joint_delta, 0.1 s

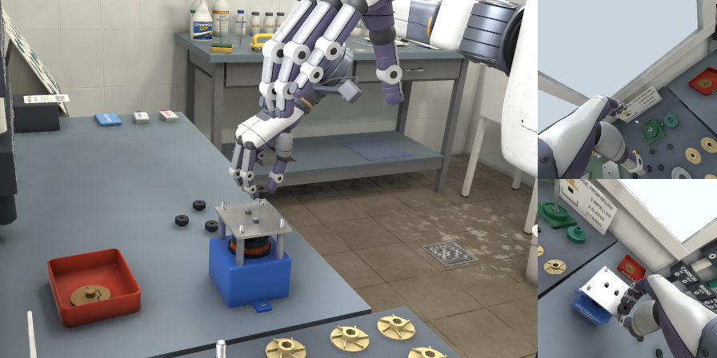R joints 101 65 -112 130 -129 62 -109, 482 -227 150, -1 0 -100, 100 10 -1, 16, tips 14 32 124, 23 65 125, 6 62 124, -10 43 56, -22 42 50. L joints 103 34 -72 100 71 -97 62, 572 116 391, 0 0 -100, -100 0 0, 96, tips 15 12 123, 21 -106 124, 4 -106 125, -13 -107 122, -28 -104 102. Torso joints 738. Base. Camera 819 528 505, -39 -84 -38, -92 39 6

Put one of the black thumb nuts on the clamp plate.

R488499496498485494507485t502520493i498487496m500493497r499500501l501499501 B500500500
